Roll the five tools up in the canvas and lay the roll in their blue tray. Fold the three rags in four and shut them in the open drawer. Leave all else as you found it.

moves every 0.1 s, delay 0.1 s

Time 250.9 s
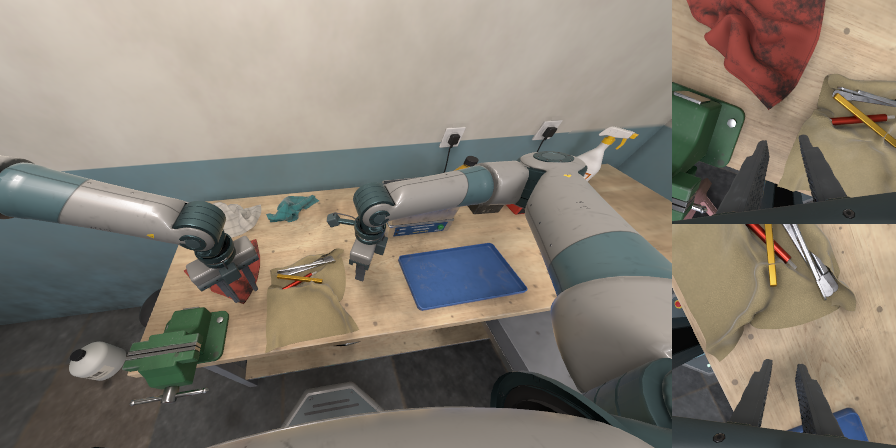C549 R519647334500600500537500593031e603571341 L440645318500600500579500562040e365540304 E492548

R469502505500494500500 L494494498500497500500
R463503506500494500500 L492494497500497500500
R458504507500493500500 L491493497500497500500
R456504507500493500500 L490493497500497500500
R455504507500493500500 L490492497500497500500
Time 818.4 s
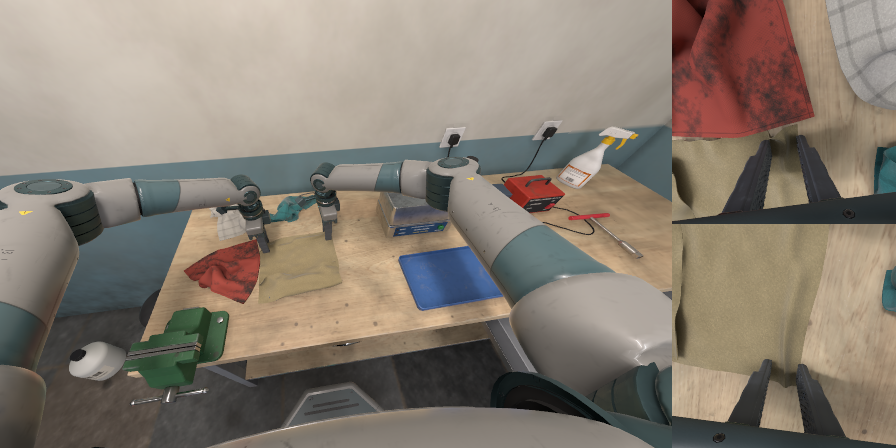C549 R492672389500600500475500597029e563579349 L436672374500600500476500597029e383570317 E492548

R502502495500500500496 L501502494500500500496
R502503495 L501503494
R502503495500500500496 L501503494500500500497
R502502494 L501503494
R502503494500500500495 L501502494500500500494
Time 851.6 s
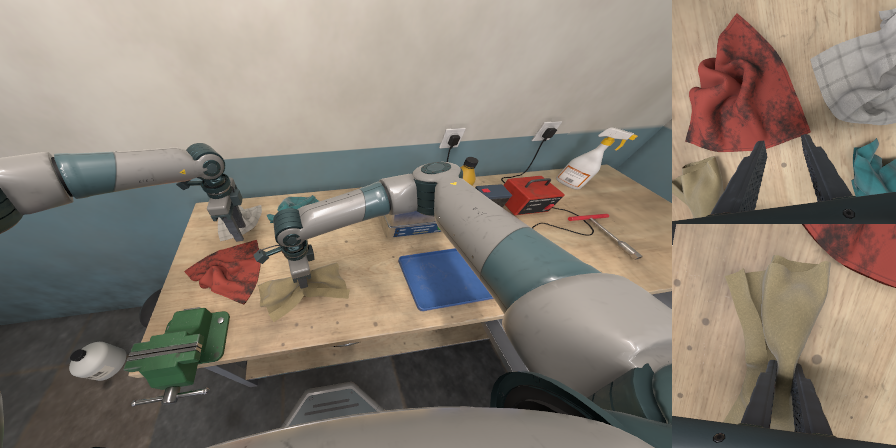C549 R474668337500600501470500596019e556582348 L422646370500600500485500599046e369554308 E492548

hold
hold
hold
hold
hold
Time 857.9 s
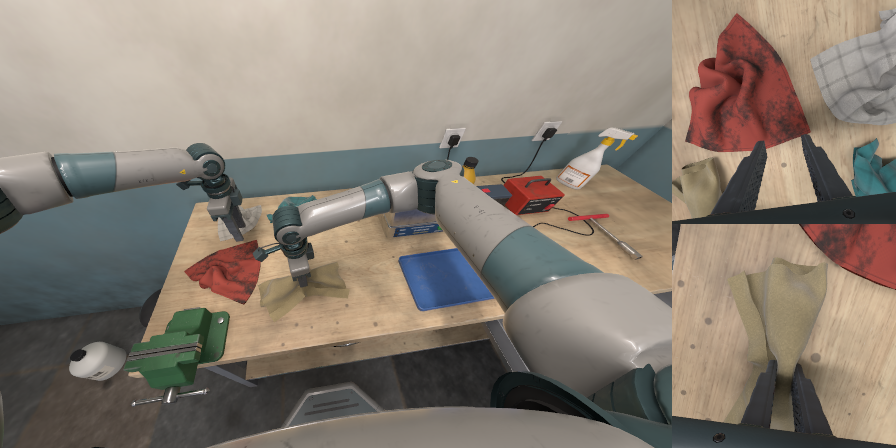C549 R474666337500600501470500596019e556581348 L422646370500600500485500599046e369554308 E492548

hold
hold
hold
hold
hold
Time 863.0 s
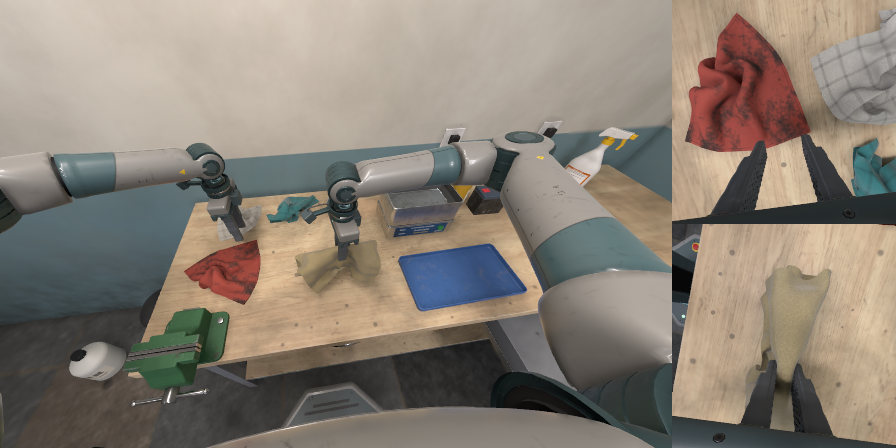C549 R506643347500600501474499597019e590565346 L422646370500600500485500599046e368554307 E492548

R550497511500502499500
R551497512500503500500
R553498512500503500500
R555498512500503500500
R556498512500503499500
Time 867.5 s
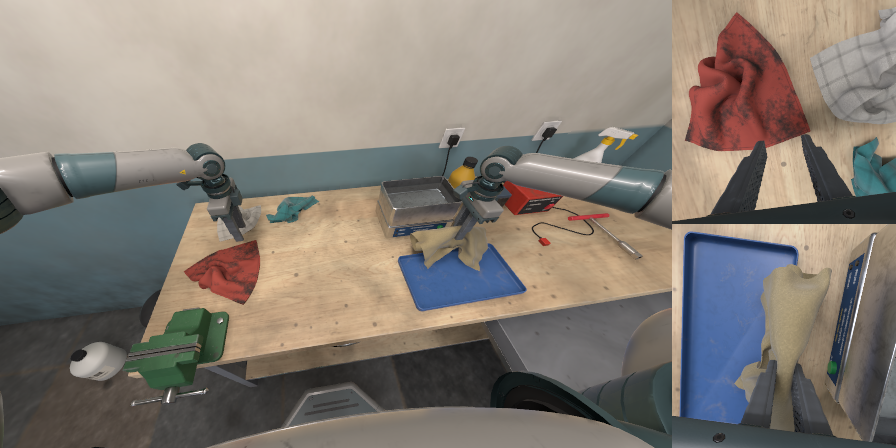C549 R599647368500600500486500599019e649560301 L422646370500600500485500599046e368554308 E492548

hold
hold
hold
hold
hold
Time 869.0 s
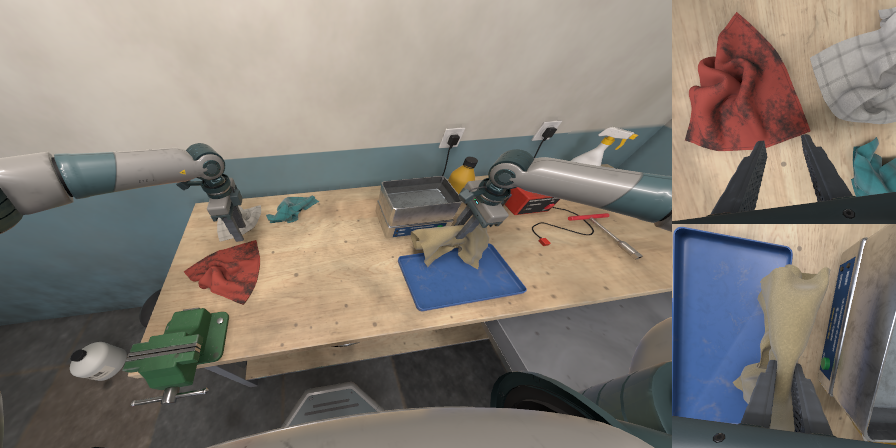C549 R599645368499599511486489598019e653560295 L422646370500600500485500599046e368554307 E492548

R499487499517500503500
R498488499517500503500
R499490498516500502500
R499491498517500502500
R499492498517500503500
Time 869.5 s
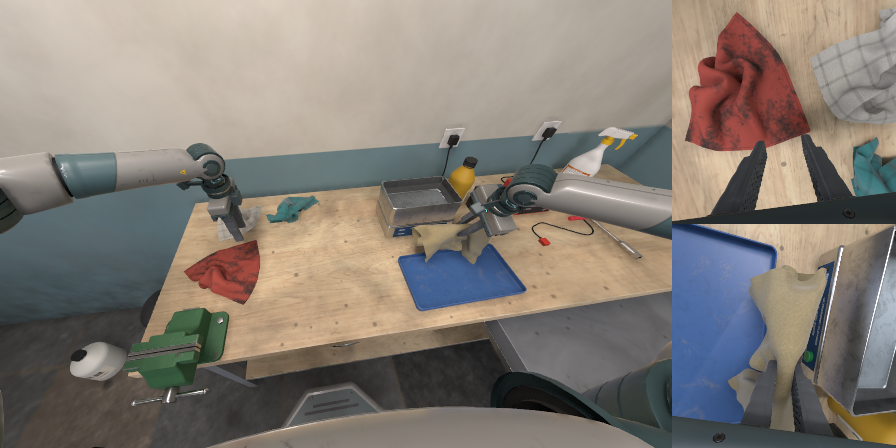C549 R599641368495594534486466593019e658559283 L422646370500600500485500599046e368554308 E492548

R499493498518500503500
R499492498518500503500
R499493498518500503500
R499493498517500503500
R498494498516500503500
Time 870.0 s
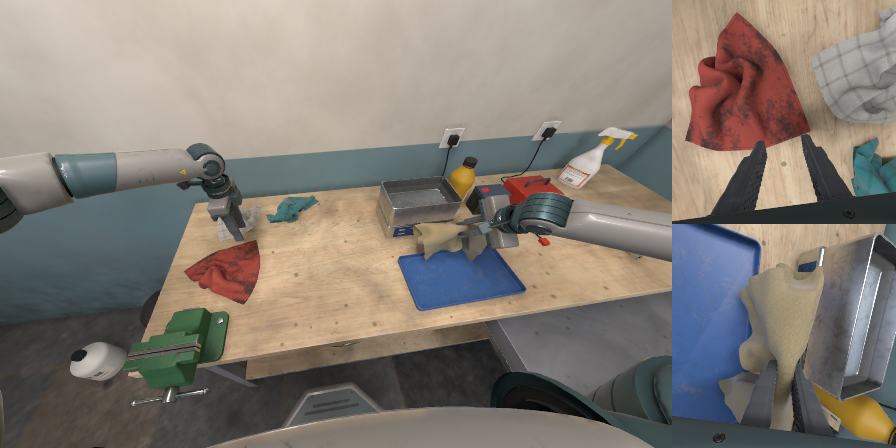C549 R599639368492583556488444582019e662559272 L422646370500600500485500599046e368554308 E492548

R498494498514500502500
R498495498511500501500
R499495498507500501500
hold
hold
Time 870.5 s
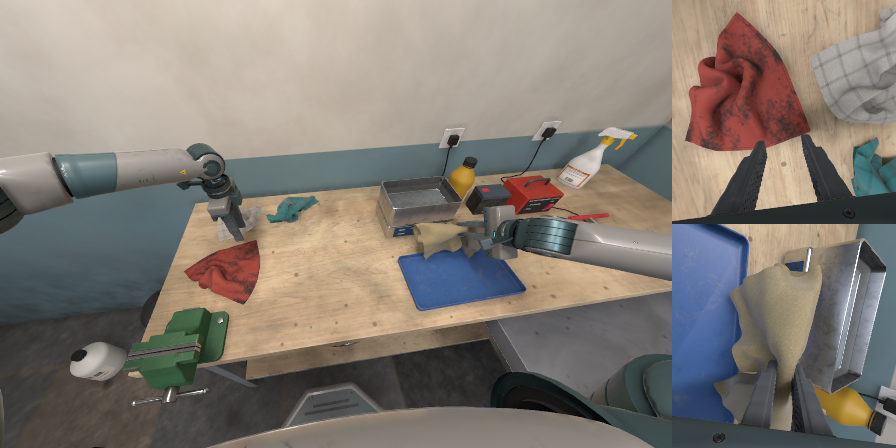C549 R599638368490571570490430570019e663559267 L422646370500600500485500599046e368554308 E492548

R499497498502500500500
hold
hold
hold
hold
hold
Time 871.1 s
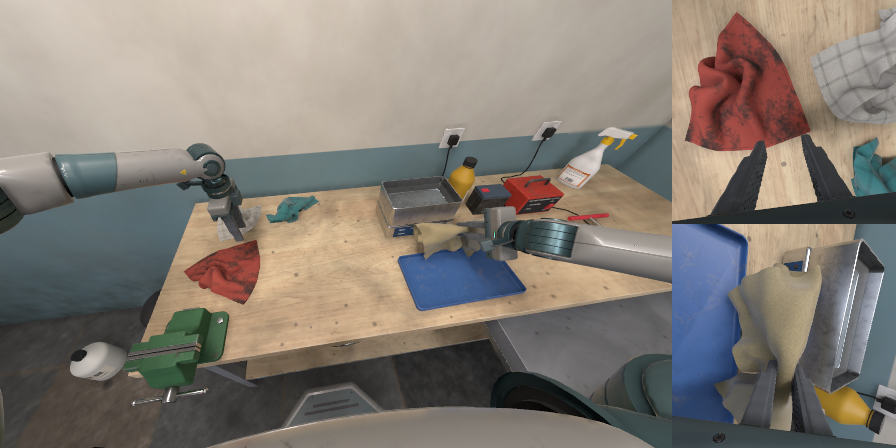C549 R599638368490570570490429570019e663559266 L422646370500600500485500599046e368554308 E492548

R499498494
R500500489
R501502482
R502502479
R502503478
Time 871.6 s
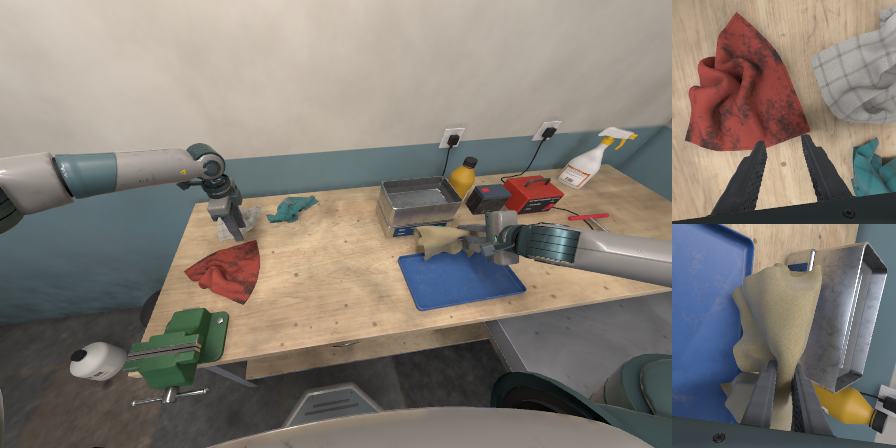C549 R599639365490570570490429570019e664558265 L422646370500600500485500599046e368554308 E492548

R502504478
R502506480
R502507481
R501509482
R501510483
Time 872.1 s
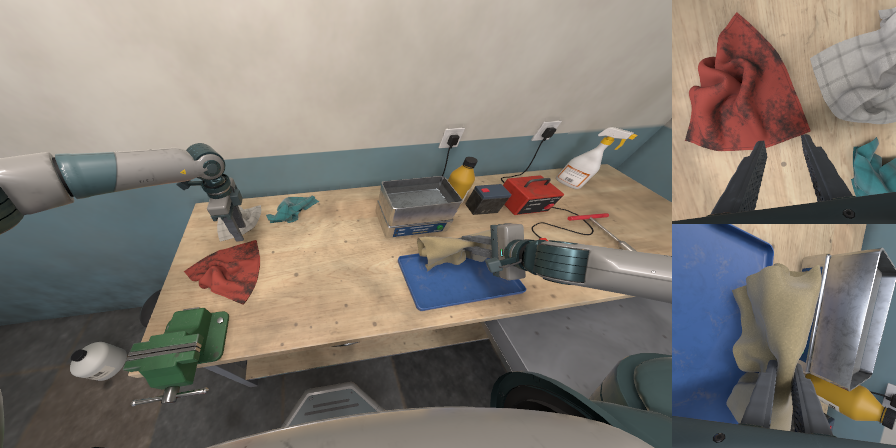C549 R601643357490570570490429570019e664557260 L422646370500600500485500599046e368554308 E492548

R501511484
R501512484
R501512485
R501512484
R502512483
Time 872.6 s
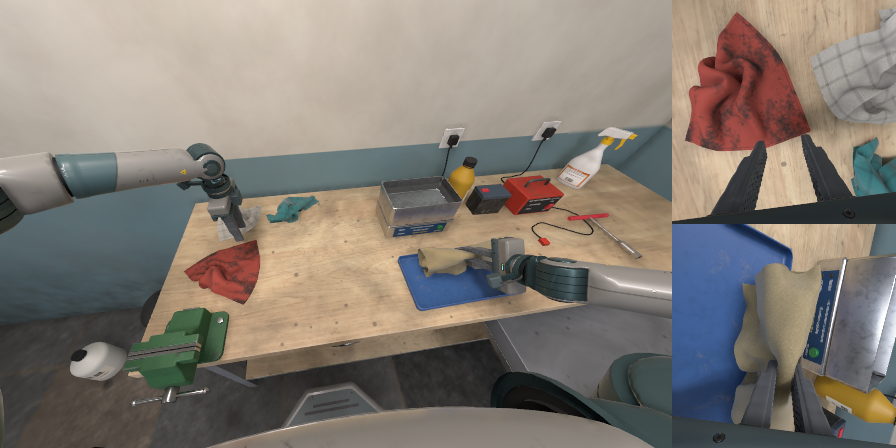C549 R601648351490570570490429570019e665557258 L422646370500600500485500599046e368554308 E492548

R502512482
R502512481
R501512481e500503496
R501510483
R500508487
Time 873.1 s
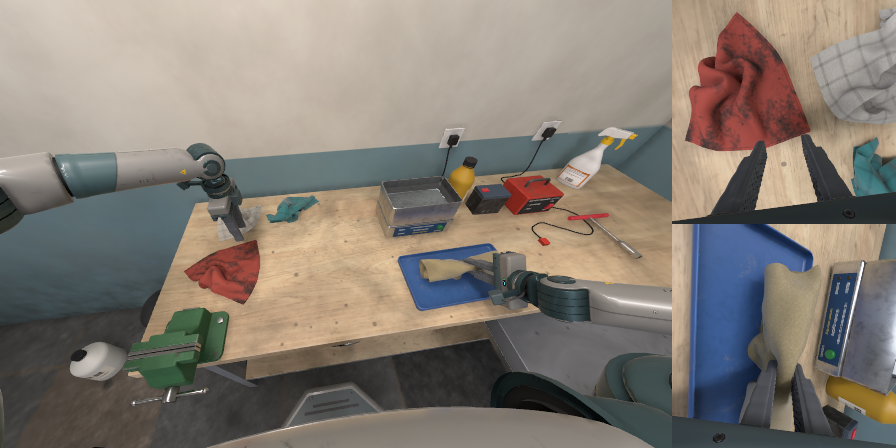C549 R602655344490570570490429570019e665557257 L422646370500600500485500599046e368554308 E492548

R500503492
hold
hold
R499497498
hold
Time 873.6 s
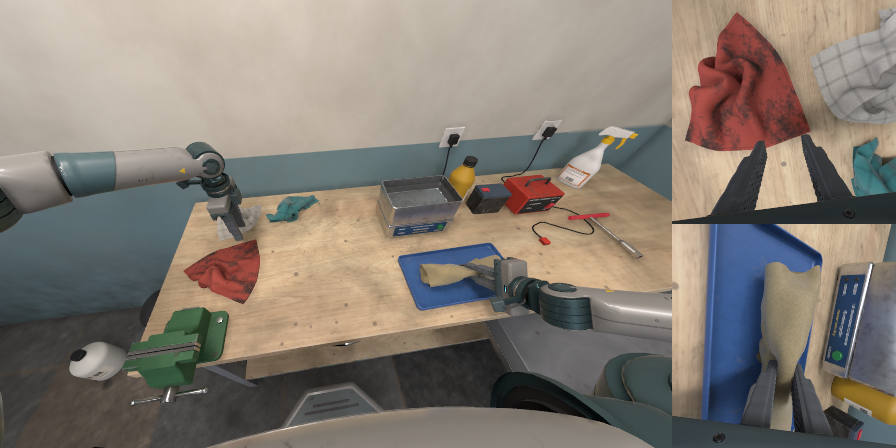C549 R603657342490570570490429570019e665557256 L422645370500600500485500599046e368554308 E492548

hold
R499498498
R499499497500500500500
R500500495
R500501494
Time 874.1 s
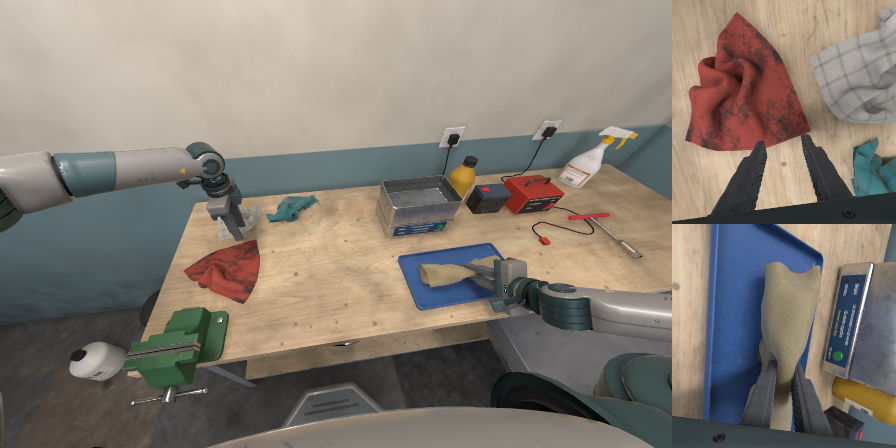C549 R603657341490571570490429570019e665557256 L422645370500600500485500599046e368554308 E492548

R500502493500500500500
R500502492
R500502492499500500500
R500502492499500500500
R500503493498500500500
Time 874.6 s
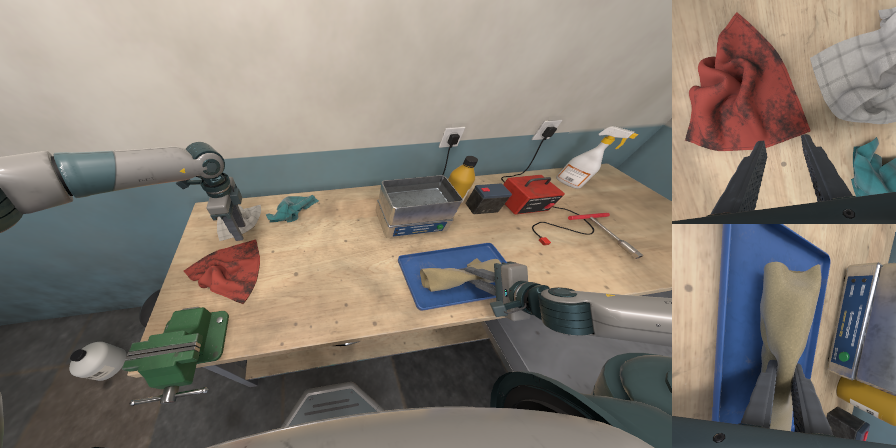C549 R603659339490572569490430571019e665557256 L422645370500600500485500599046e368554308 E492548

R500503494
R499502495498500499500
R499501497497500499500
R499501498496500499500
R500501499494500499500
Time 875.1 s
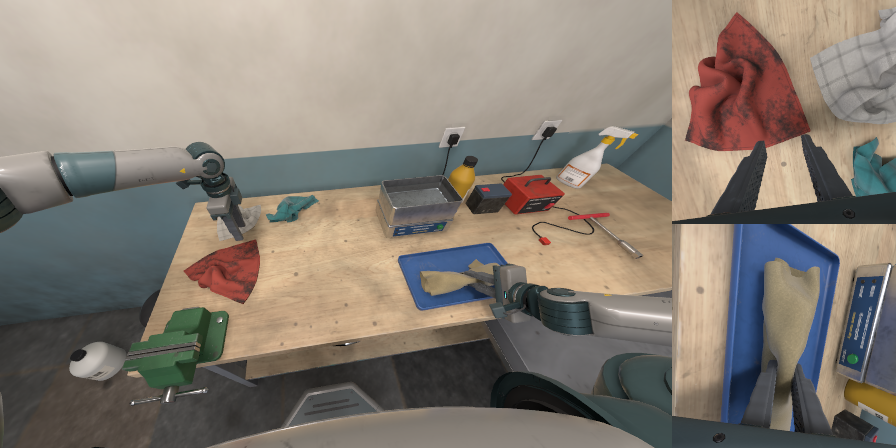C549 R603661338491575566489433574019e665557257 L422645370500600500485500599046e368554308 E492548

R499500499492500499500
R499500498490500499500
R499500498488500498500
R499501498488500498500
R499501499487500498500
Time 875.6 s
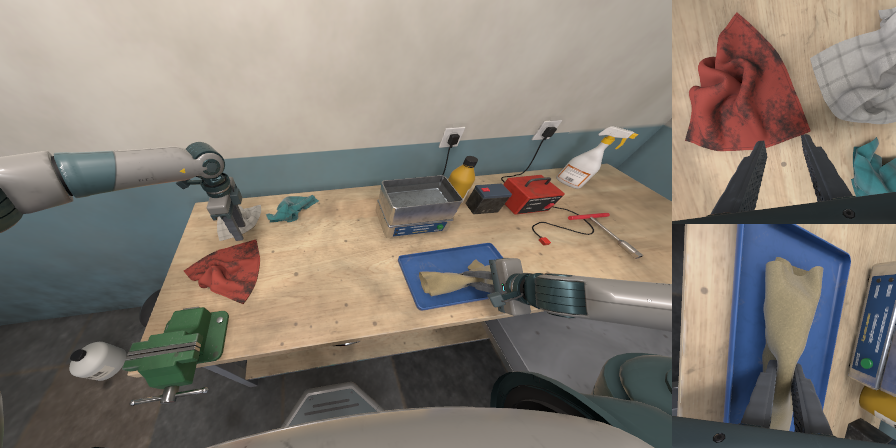C549 R603662338492582557489442581019e665557258 L422645370500600500485500599046e368554308 E492548

R499501498488500498500
R499500499488500498500
R499500498488500498500
R499501499488500498500
R498501500488500498500
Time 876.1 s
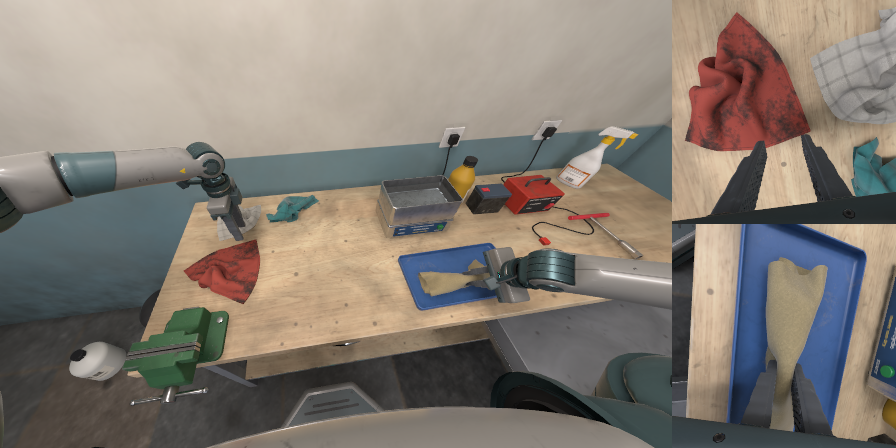C549 R604663338494591542487458590019e664559263 L422645370500600500485500599046e368554308 E492548

R499501500488500498500e495505524
R499500501488500498500
R499501501489500499500
R498501500490500499500
R498500500492500499500
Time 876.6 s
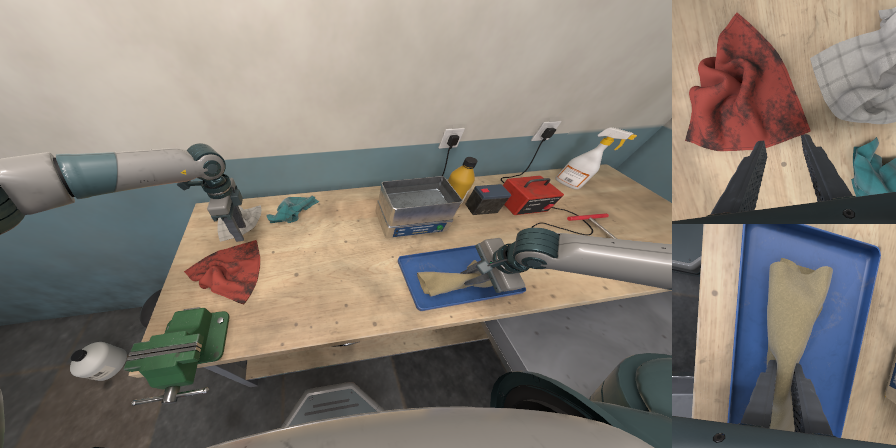C549 R603665338497597524486476596019e662561270 L422646370500600500485500599046e368554308 E492548

hold
R499500500
hold
hold
hold
R499497499
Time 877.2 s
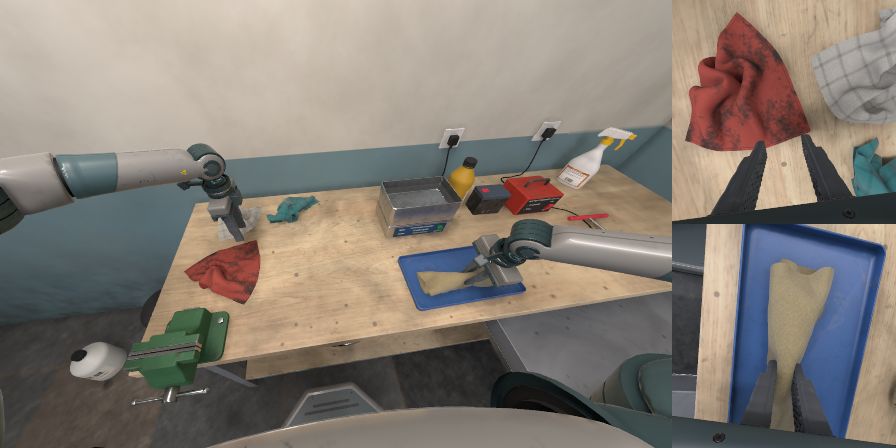C549 R603665339498598518486482597019e661562274 L422646370500600500485500599046e368554308 E492548

hold
hold
hold
R499497498
hold
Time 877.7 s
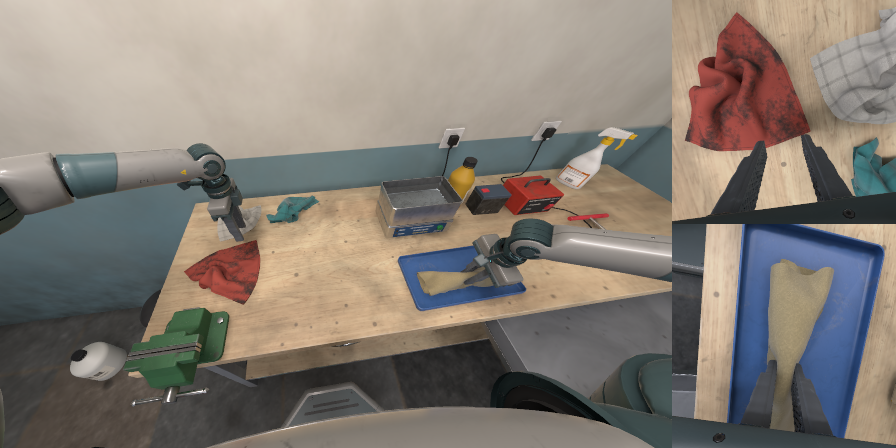C549 R603665339497598518486481597019e661562274 L422646370500600500485500599046e368554308 E492548

hold
hold
hold
R499499499500500500508
R500500499
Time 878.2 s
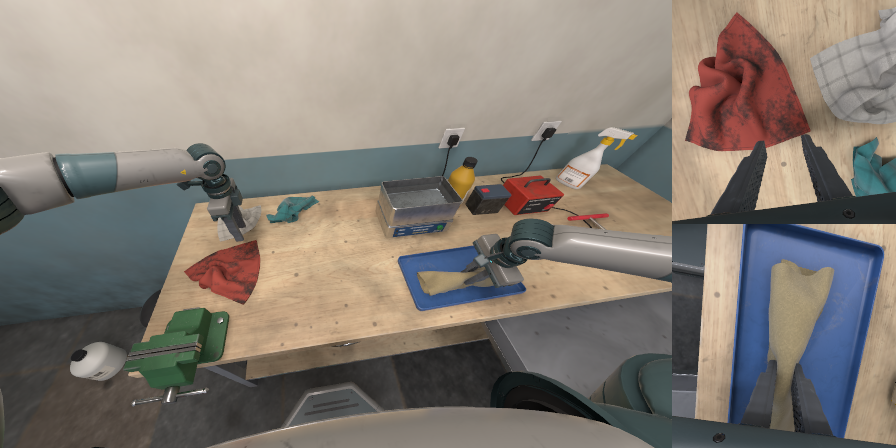C549 R603664338497598518486481597019e661562273 L422646370500600500485500599046e368554308 E492548

R500503499499500500510
hold
R499500499
hold
R499497499
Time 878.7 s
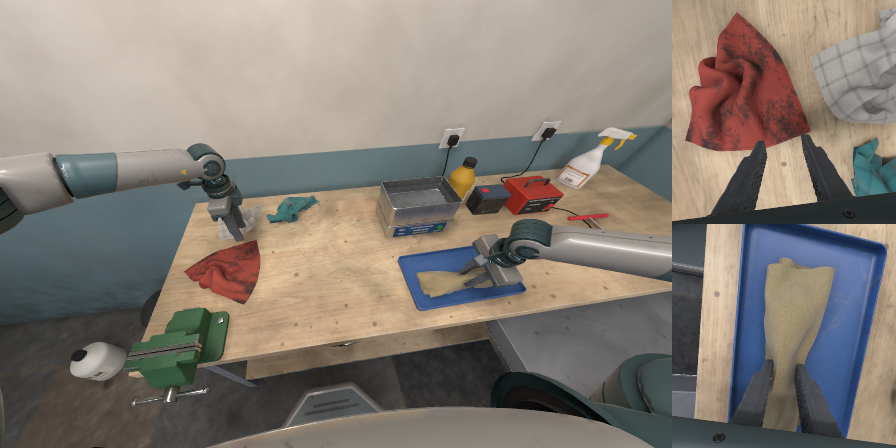C549 R603665339497598517486482597029e661562274 L422646370500600500485500599046e368554308 E492548

R499497499500500500495
R499497499
R499497499500500500506
R499497499500500500512
hold
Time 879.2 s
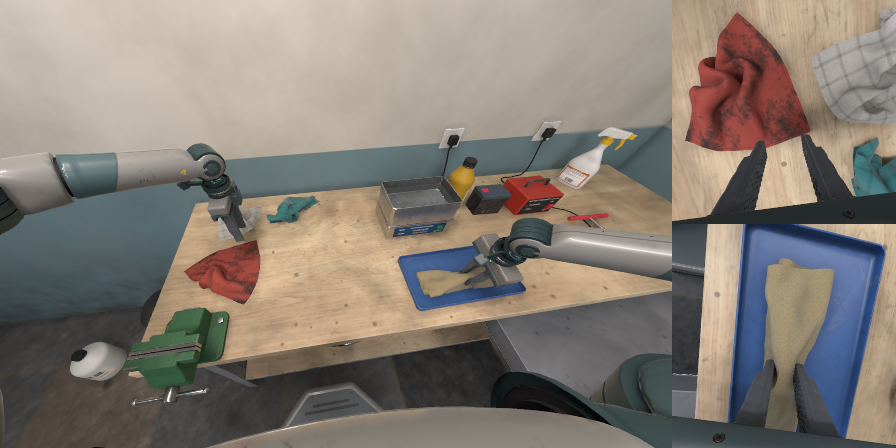C549 R603665339497598517486482597031e661562274 L422646370500600500485500599046e368554308 E492548

R500497499499500499505
R500498498498500499500
R499497499498500499505
R499497499498500500500
R499495499498500500500
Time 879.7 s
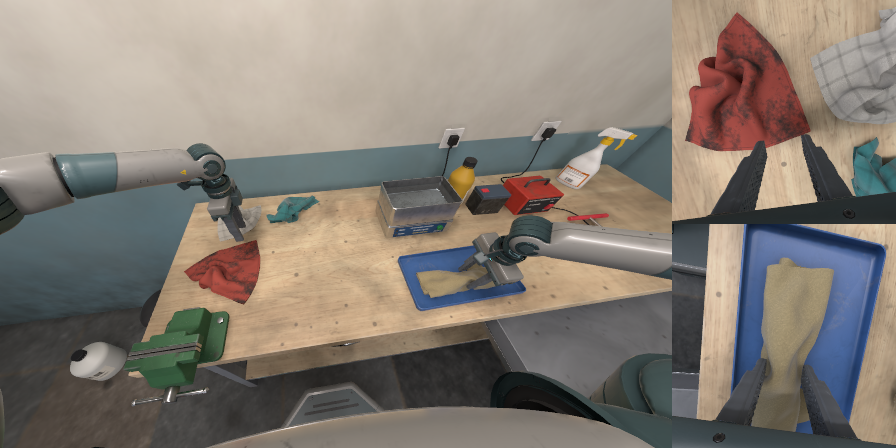C549 R603664338498599516486484598047e661562275 L422646370500600500485500599046e368554308 E492548

R499492499497500500500
R499488499497500499503
R499484499497500499500
R499481499497500499500
R500479498496500499500
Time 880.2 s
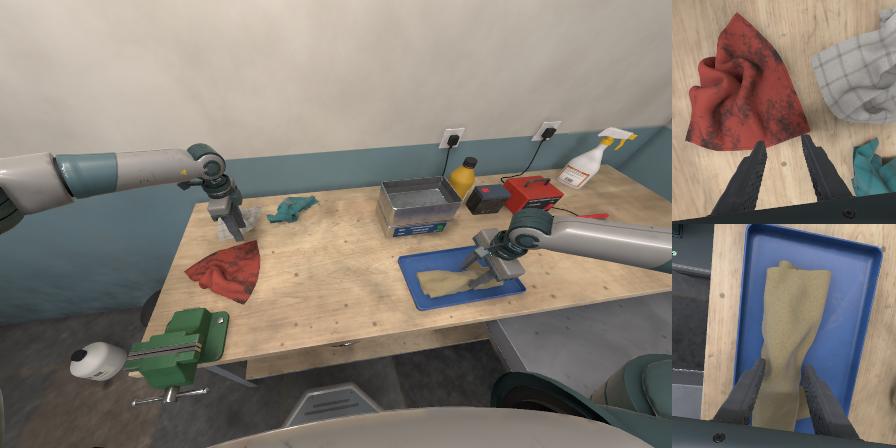C549 R603661339498599512486488598050e661562276 L422646370500600500485500599046e368554308 E492548

R499477499
R498476499496500500500
R496475500496500500500
R494473501496500499500
R492471502496500499500
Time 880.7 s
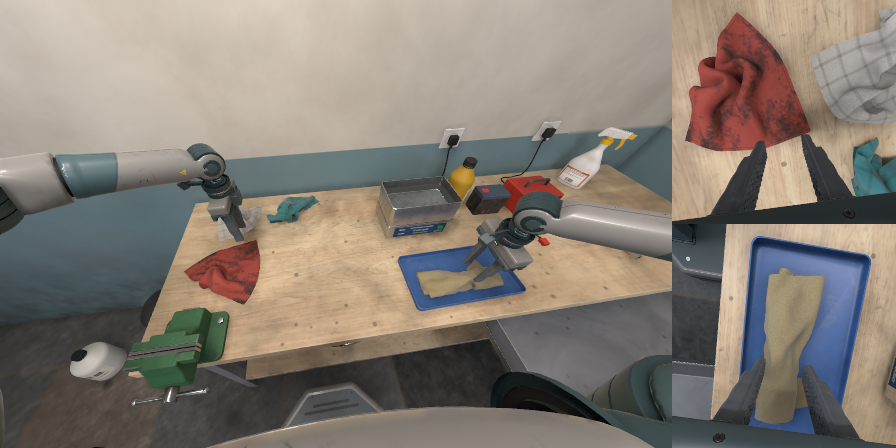C549 R603652339499600507486493599050e661560276 L422646370500600500485500599046e368554308 E492548

R490470503496500499500
R489472503
R490476502497500499500
R493482501
hold
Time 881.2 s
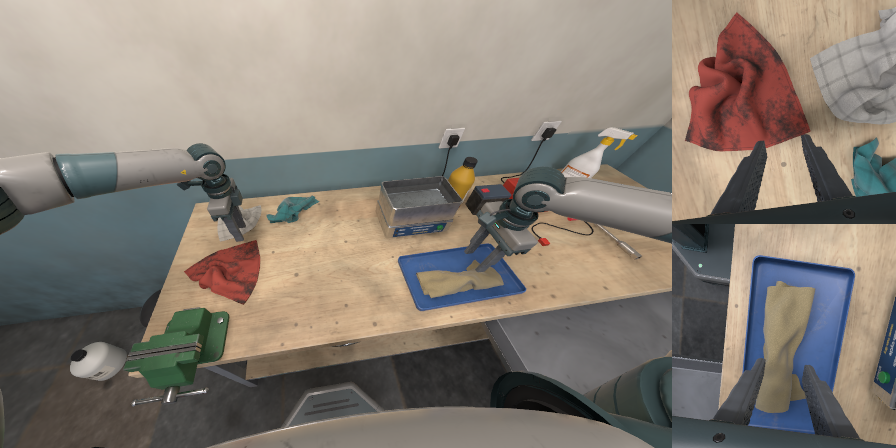C549 R600642340500600502486498599050e660559280 L422646370500600500485500599046e368554308 E492548

R498495499
hold
hold
R488500498 L499500499500501500500
R476500497500499500500
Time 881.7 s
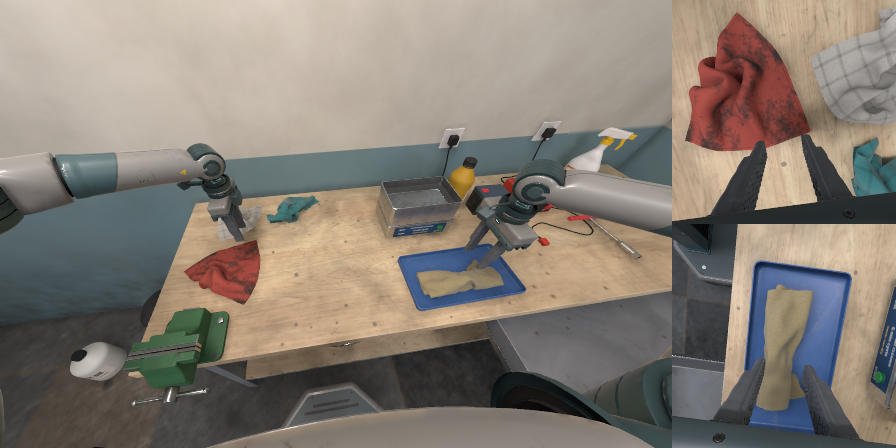C549 R598638340500600501486499599050e659559281 L422646370500600500485500599046e368554308 E492548

R464501496500498500500 L499501500500502500500
R458500496500497500497e485503534 L499501501500503500500
R454501495500497500500 L499501501500503500500
R451500495500497500500 L499501500500503500500
R447501494500497500500 L499501500500503500500
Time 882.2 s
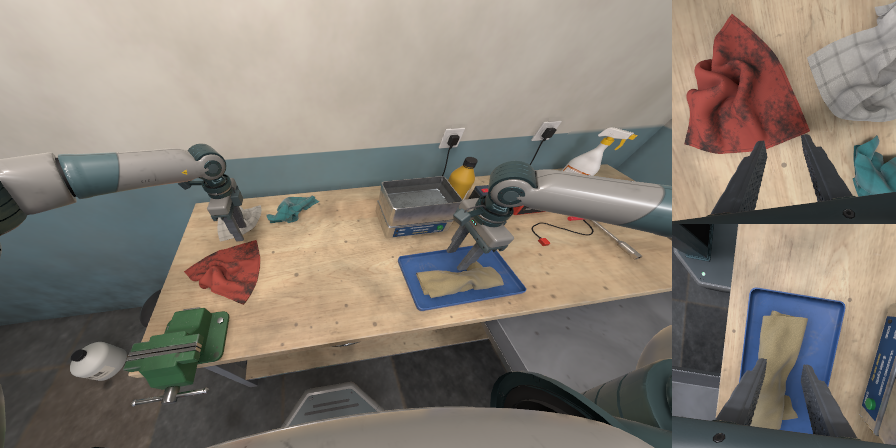C549 R583639339500600501483499598047e655560291 L422647371500600500489501599046e369555308 E492548

R444501493500497500500 L499501500500504500500
R440501493500497501500 L499501501501504500500
R438501493500497501500e458507553 L499501501501504500500
R436501493500497501500 L499502501500504500500
R435501493500496500500 L500502501500504500500
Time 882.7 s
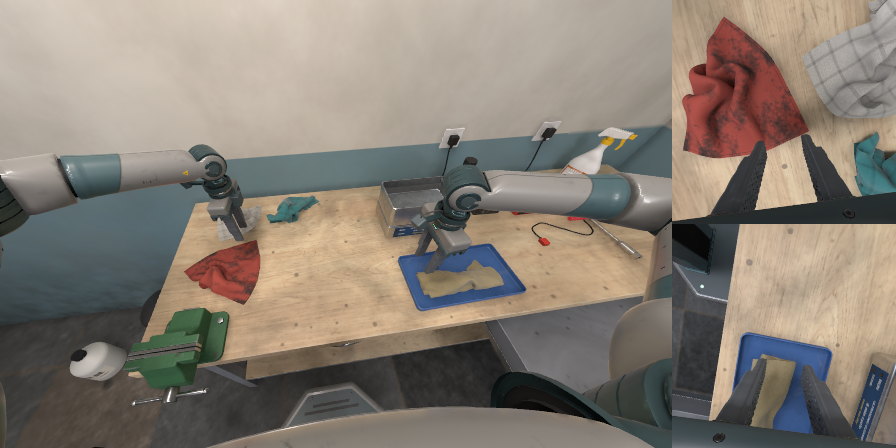C549 R562640337500600501479499598047e642564311 L422648371500600500493500600046e369555309 E492548

R434501493500496500500 L500502501500504500500
R433502493500496500500 L499502501500505500500
R432502492500496501500 L499502501500505500500
R432503492500496501500 L499502501500505499500
R432502492500496501500 L500502501500505500500
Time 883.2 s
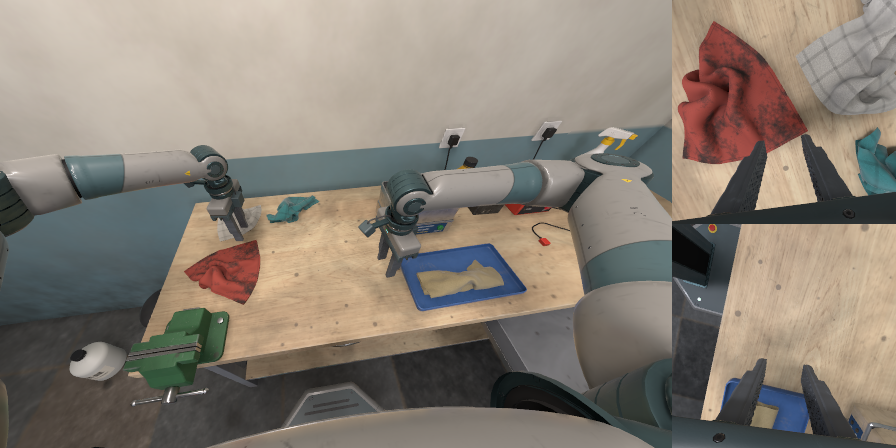C549 R532641335500600501473499596047e619568332 L422649372500600499501501600046e370556309 E492548

R433503493500496500500e430506533 L500502501500505500500
R435503493500496500500e431505528 L500503501500505500500
R437503494500496500500 L500503501501505500500
R438503494500496501500 L500503501501505500500
R439504494500496501500 L500503501500506500500
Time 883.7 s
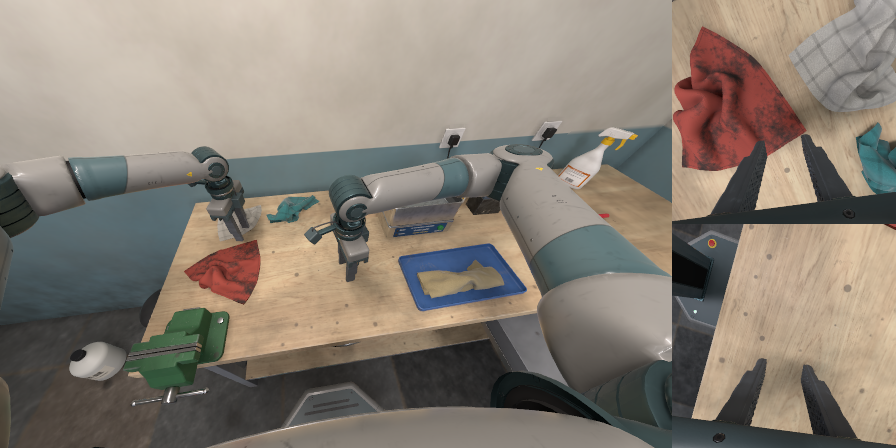C549 R508642332501600500468500595047e590571346 L422650373500600499507501600046e371557309 E492548

R440506493500496501500 L500504501500506500500
R439508494501496501500 L501506501500507500500
R437511494501496501500 L501507502500507500500
R435514494501495501500 L501509502500508500500
R434517494500495501500 L501510502500509500500
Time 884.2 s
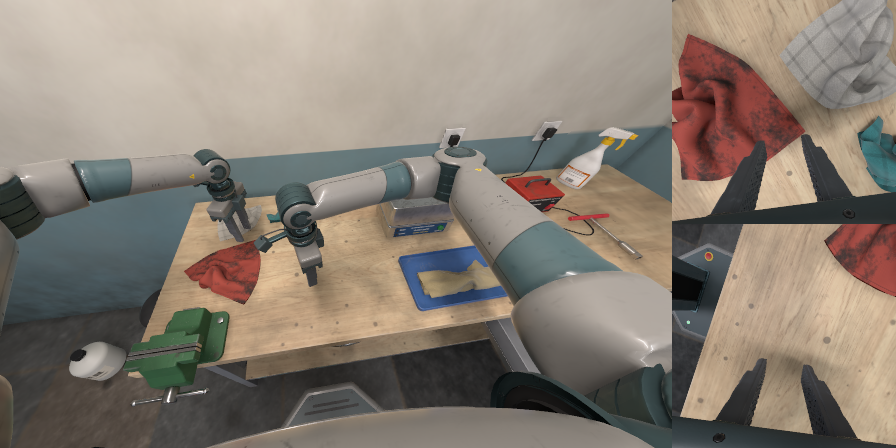C549 R479645330501600500462500593047e564574350 L422653374500600499517500599046e371558310 E492548

R433519494500495501500 L502511502500510500500
R434521494501495501500 L502512502500510500500
R436521494501495501500 L502512502501510500500
R439521495501495501500 L502512502501509500500
R442520496501495501500e446508481 L502511502501509500500
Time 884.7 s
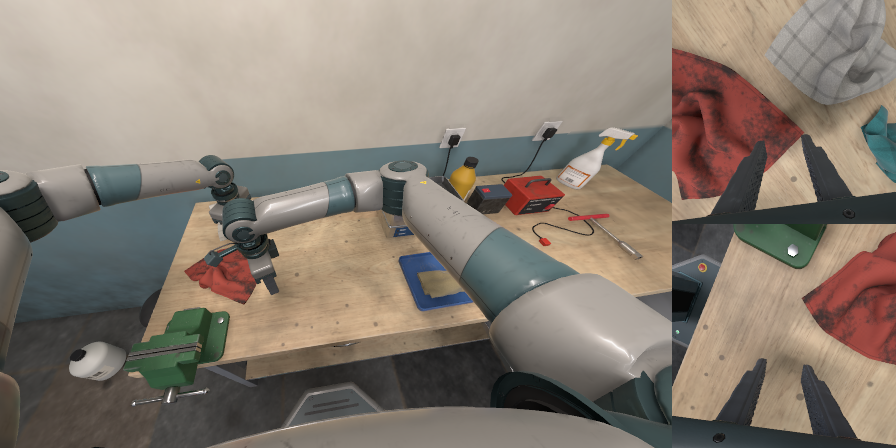C549 R451654328501600500455500589047e536580346 L422658375501600499531500595046e373561311 E492548

R448518496501496501500 L502510502500508501500
R454517496501496501500 L502509501500508501500
R462514497 L502508501500506500500
R470511498501497501500 L502506501500505500500
R482506499 L501503500
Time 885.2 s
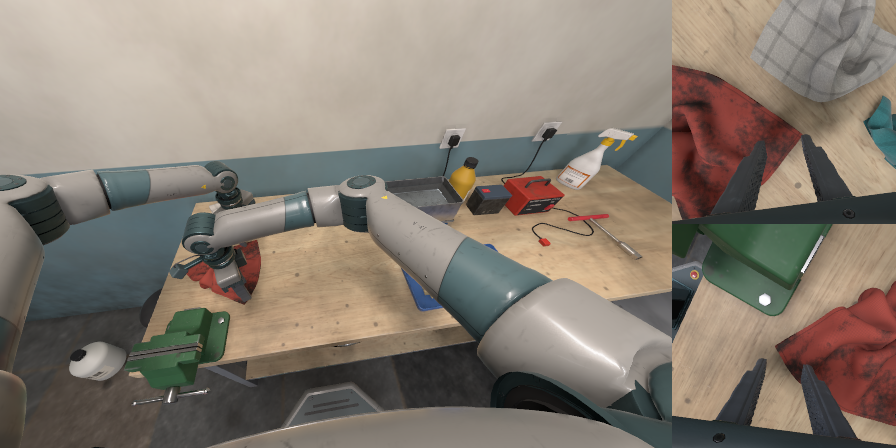C549 R432661327501600500451500587047e516584338 L423663376500600499541500591046e375564312 E492548

hold
R499500499500500501500
R501499499
hold
hold
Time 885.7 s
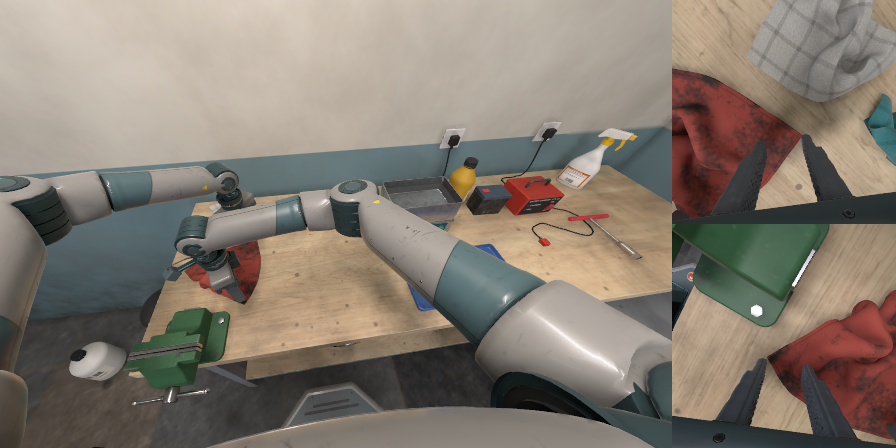C549 R427663327500600500449500586047e511585336 L423664377500600499543500590046e376565313 E492548

hold
hold
R503499499
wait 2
R502499500
hold
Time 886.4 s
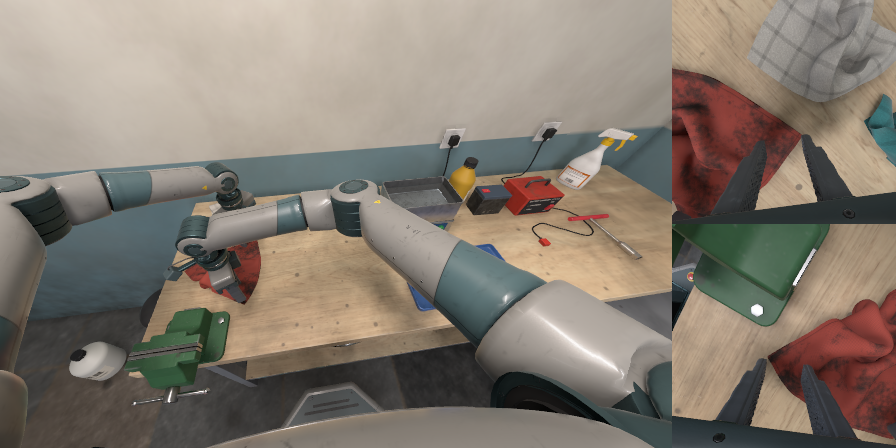C549 R428663327500600500449500586047e512585336 L422664377500600499543500590046e375565312 E492548

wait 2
R501504499 L501504499
R500510499 L502509499
R499516499 L502515499
R498519500 L502517499501501500500
R499518500 L501517499
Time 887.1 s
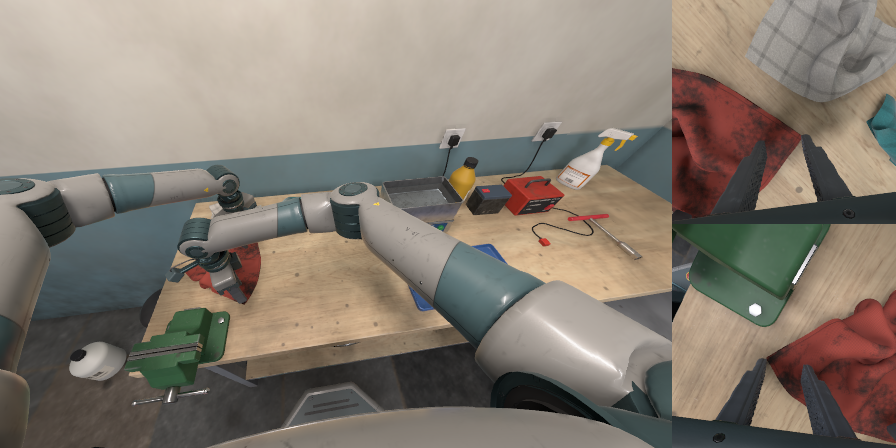C549 R428666327500600500449500586047e511586335 L423666377500600499543500590046e376567313 E492548

R499515500 L501514498
R500509500 L501509498
hold
R501501499500500501497
R501499499500500501496
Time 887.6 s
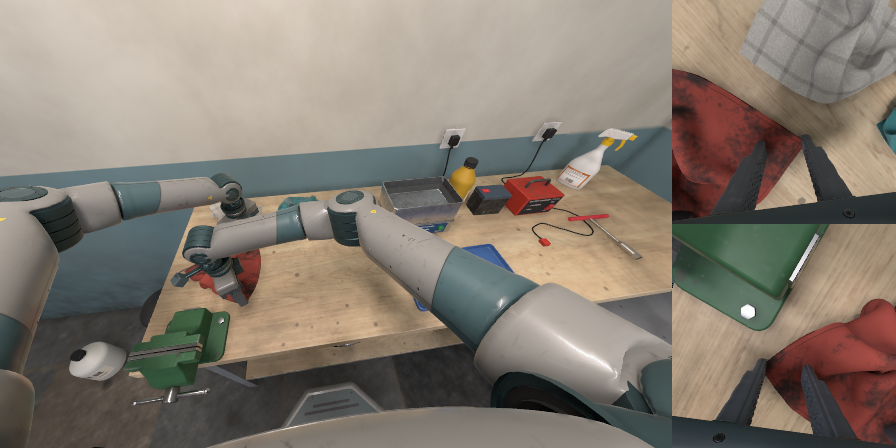C549 R427672327500600500450500586047e510590333 L423672376500600500544500590046e377570313 E492548

hold
R501499499500500500503
hold
hold
hold
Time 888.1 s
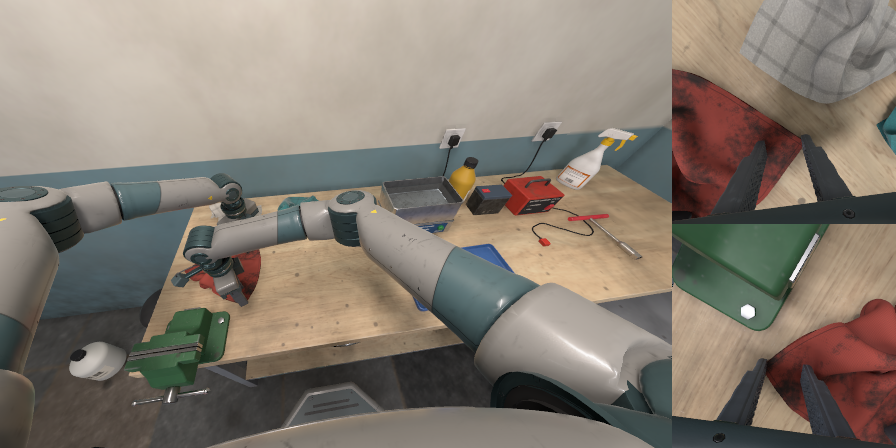C549 R427672327500600500449500586046e511590333 L423672376500600500544500590046e377570313 E492548

hold
hold
L502498499
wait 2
L501499499
R502501499 L501501499
R502502499 L501503499
R502503499 L501504499
L501504499
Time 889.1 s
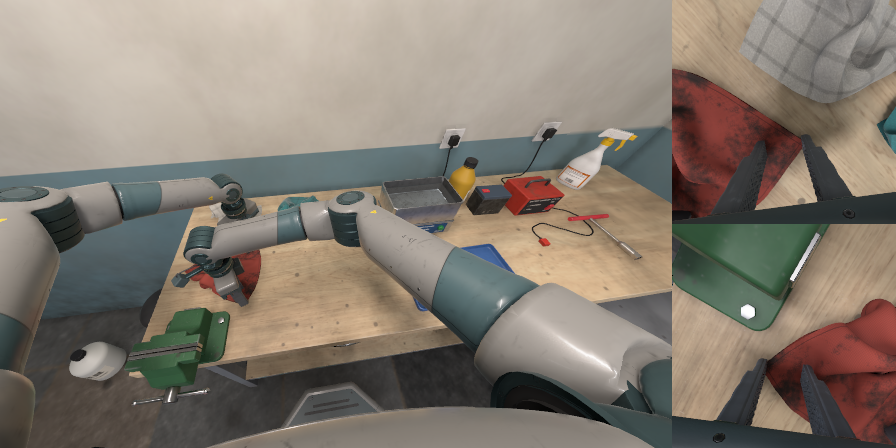C549 R427672327500600500449500586046e511590333 L423672376500600500544500590046e377570313 E492548

R501502499
R501502499500500500493 L501503499500500500492
hold
R501503500 L501503499
hold
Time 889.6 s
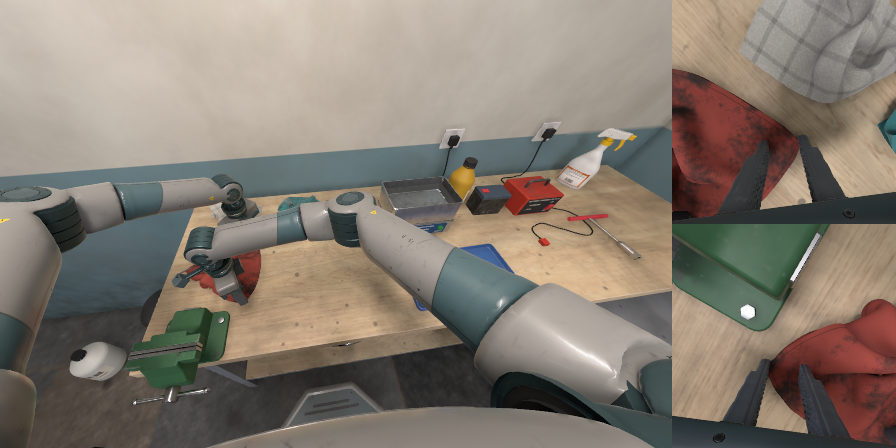C549 R426673328499600501449499586039e510590334 L423673377500600500544500590039e377571314 E492548

R501502500499500500496 L501503499500500500497
L501503498
hold
hold
R501502500500500500495 L501502498501500500494
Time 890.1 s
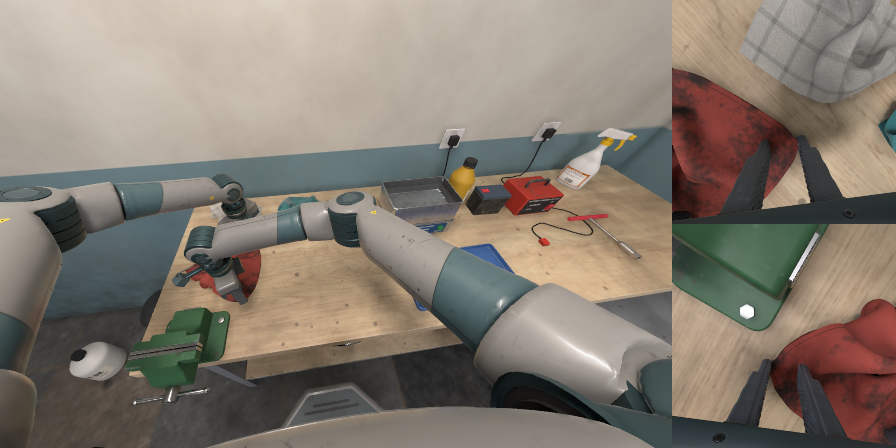C549 R426673328499600500449500586035e510590334 L423673377500600500544500590036e377571314 E492548

hold
hold
L501503498
R501502500500500500496 L500503498500500500497
hold
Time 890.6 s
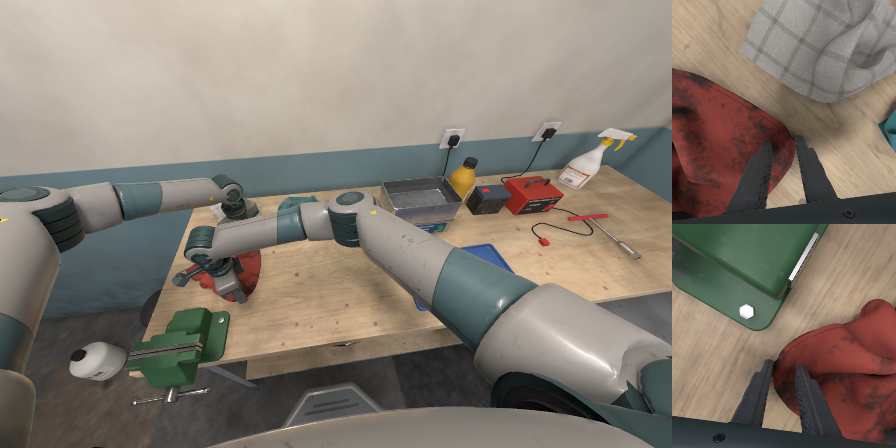C549 R426673328499600500449499586026e510590334 L423673376500600500544500590027e377570313 E492548

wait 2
R501502500500501500495 L500502498500500500494
hold
R501502500 L500503498
hold
R501502500500500499496 L500503498500500500495
